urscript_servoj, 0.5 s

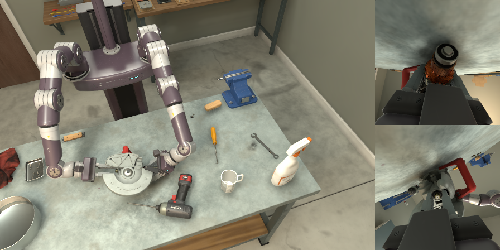R joints 17 64 39 40 -106 -79 -125, 559 -120 984, 17 93 -32, -92 27 29, 24. L joints 1 82 23 19 -126 -74 -130, 590 25 934, -7 -78 -62, 98 -18 11, 62. Torso joints 831. Base. Camera 1210 42 2007, -60 16 -78, 30 95 -3
servoj([0.2943, 1.1176, 0.6888, 0.6968, -1.8511, -1.3775, -2.1808]) # right
rq_move(189) # right
servoj([0.0181, 1.4374, 0.4070, 0.3285, -2.1951, -1.2838, -2.2606]) # left
rq_move(88) # left
set_torso([0.831])
set_base([0.000, 0.000, 0.0000])

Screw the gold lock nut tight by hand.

servoj([0.2896, 1.1148, 0.6999, 0.6850, -1.8507, -1.3724, -2.2583]) # right
rq_move(203) # right
servoj([0.0165, 1.4390, 0.4050, 0.3275, -2.1951, -1.2825, -2.2596]) # left
rq_move(115) # left
